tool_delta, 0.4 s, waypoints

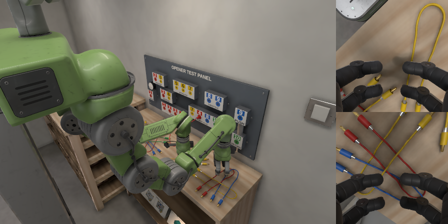R 202 724 671, 0 100 -1, 9 1 100, 20, tips 19 -18 130, 18 18 131, -18 18 131, -18 -18 131. L 36 752 751, 0 100 0, 0 0 100, 24, tips 19 20 130, 18 -20 131, -18 -20 131, -18 20 131. Base. Camera 805, -3 51 86, 100 6 0

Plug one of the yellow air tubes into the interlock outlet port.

R500503501500500500504t500498500i500502500m500502500r500498500 L428564496501500500500t500500500i500500500m500500500r500500500 B500500500
